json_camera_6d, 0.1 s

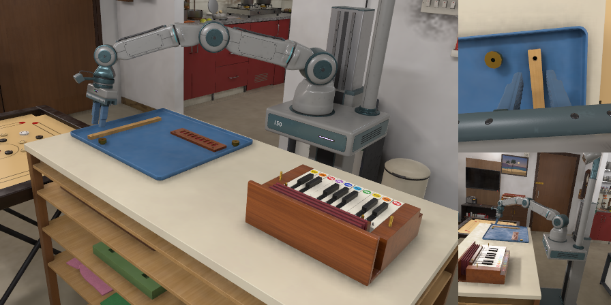R -440 -103 1445, -19 95 25, -74 -30 60, 32. Base. Camera 551, 4 -92 -39
{"arm": {"position": [-0.440, -0.103, 1.445], "rotation": [-0.642, 0.071, -0.763, -0.743, -0.305, 0.597], "gripper": 0.032}, "base": [0.000, 0.000, 0.000]}

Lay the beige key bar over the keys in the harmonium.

{"arm": {"position": [-0.442, -0.081, 1.455], "rotation": [-0.640, 0.063, -0.765, -0.742, -0.307, 0.596], "gripper": 0.032}, "base": [0.000, 0.000, 0.000]}
